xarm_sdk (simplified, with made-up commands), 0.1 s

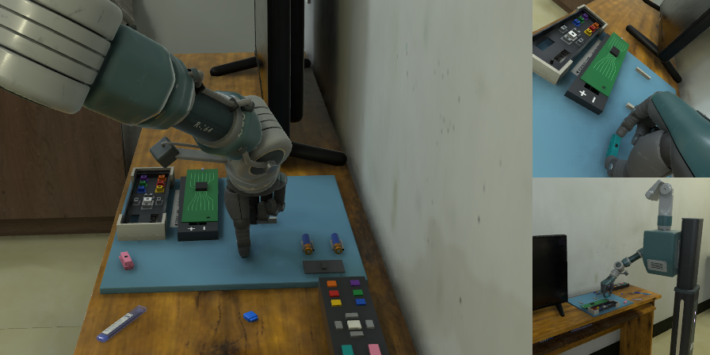R 500 -145 28, 2 6 -100, 31 95 6, 14, tips 15 26 124, 15 68 125, 6 44 74, -10 41 65, -21 39 59. Base. Camera 253 -1047 516, 27 88 -39, 95 -30 -1
arm.set_servo_cartesian([499.9, -144.6, 28.1, 176.3, 0.0, 162.2])
arm.set_gripper_position(127)
arm.move_thumb(15.0, 26.2, 124.3)
arm.move_index(15.4, 67.6, 125.2)
arm.move_middle(6.2, 43.6, 73.8)
arm.move_ring(-9.8, 40.5, 65.3)
arm.move_little(-21.0, 38.9, 59.0)
base.move(0.0, 0.0, 0.0)

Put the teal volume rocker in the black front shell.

arm.set_servo_cartesian([499.9, -144.5, 28.1, 176.3, 0.0, 162.2])
arm.set_gripper_position(0)
arm.move_thumb(15.0, 30.2, 123.3)
arm.move_index(15.4, 62.6, 124.2)
arm.move_middle(6.2, 43.6, 70.8)
arm.move_ring(-9.8, 40.6, 63.3)
arm.move_little(-21.0, 39.9, 57.0)
base.move(-0.1, 0.1, 0.0)
